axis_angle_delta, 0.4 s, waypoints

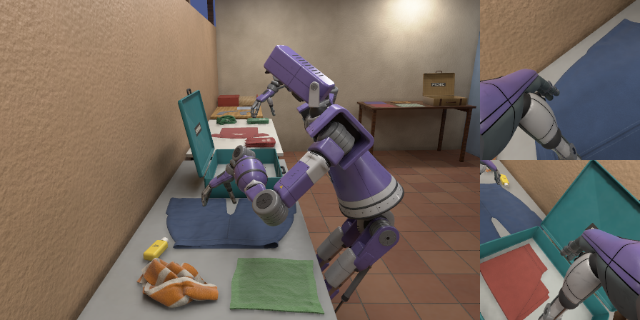R 287 -571 387, -1 0 -100, 91 41 -1, 96, tips 15 -12 123, 21 106 124, 4 106 125, -13 107 122. L 483 28 128, -1 0 -100, -100 0 1, 96, tips 15 12 123, 21 -106 124, 4 -106 125, -13 -107 122. Base. Camera 333 1331 683, 5 -96 -28, -100 -4 -2

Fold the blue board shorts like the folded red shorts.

right position: -0.1 0.0 -5.0; rotation: 0.33 -0.94 0.10 0.5; thumb: 0.0 0.0 0.0
left position: 0.1 0.0 -4.8; rotation: -0.31 -0.95 0.06 0.5
base: 0.0 0.0 0.0
